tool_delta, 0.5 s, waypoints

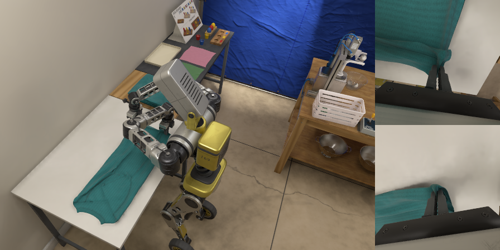R -287 1310 1248, -7 100 3, 42 0 91, 4. L -82 1313 1166, -5 100 2, 41 0 91, 6. Base. Camera 1385, 3 73 68, 100 -4 0

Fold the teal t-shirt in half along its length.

R503508451500500500496 L502506450500500500501 B500500500
